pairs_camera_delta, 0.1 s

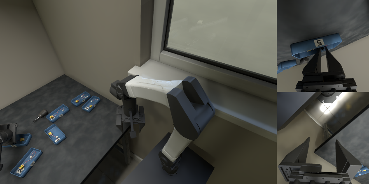R -33 181 642, 0 72 70, -100 5 -4, 75. L -649 250 721, -40 7 91, -91 2 -40, 14. Camera 1510, 0 -72 -70

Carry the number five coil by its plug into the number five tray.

R: position x=+0 y=+0 z=+0 rotation rx=+0.1 ry=+0.0 rz=+0.1 | L: position x=+7 y=-5 z=-21 rotation rx=-1.0 ry=+0.8 rz=-0.3 grip=+7
